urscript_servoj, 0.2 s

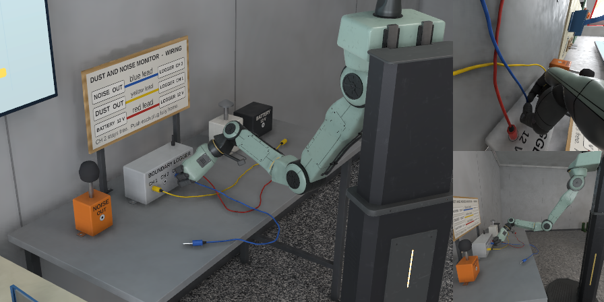R joints -16 25 74 44 -70 -139, 699 318 49, 73 35 -58, -57 78 -26, 0, tips 24 42 128, 25 65 131, 8 54 76, -14 50 68. Torso joints 630. Base. Camera -1298 892 1120, 85 -31 -42, -35 -94 0
servoj([-0.2827, 0.4424, 1.2836, 0.7611, -1.2271, -2.4345])
rq_move(255)
set_thumb([0.024, 0.042, 0.128])
set_index([0.025, 0.065, 0.131])
set_middle([0.008, 0.054, 0.076])
set_ring([-0.014, 0.050, 0.068])
set_torso([0.630])
set_base([0.000, 0.000, 0.0000])

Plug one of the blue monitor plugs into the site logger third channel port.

servoj([-0.2801, 0.4374, 1.2902, 0.7632, -1.2288, -2.4384])
set_thumb([0.025, 0.063, 0.117])
set_index([0.029, 0.045, 0.118])
set_ring([-0.014, 0.052, 0.068])
set_base([0.000, 0.000, -0.0002])
